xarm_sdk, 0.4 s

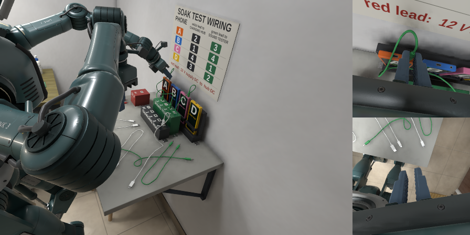R 330 -218 312, 7 3 -100, 44 -90 0, 13. L 703 139 217, 70 0 -72, 0 -100 0, 9. Base. Camera 192 -689 606, 49 68 -55, 85 -51 14
right.set_servo_cartesian([330.3, -217.9, 312.1, 180.0, -4.3, 26.0])
right.set_gripper_position(104)
left.set_servo_cartesian([702.6, 139.4, 216.8, 179.9, -44.3, 0.3])
left.set_gripper_position(66)
base.move(0.0, 0.0, 0.0)

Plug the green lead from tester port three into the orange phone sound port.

right.set_servo_cartesian([330.5, -217.8, 312.0, 180.0, -4.2, 26.0])
left.set_servo_cartesian([701.0, 139.6, 209.9, 180.0, -44.0, 0.2])
left.set_gripper_position(0)
base.move(-0.1, -0.1, 0.0)
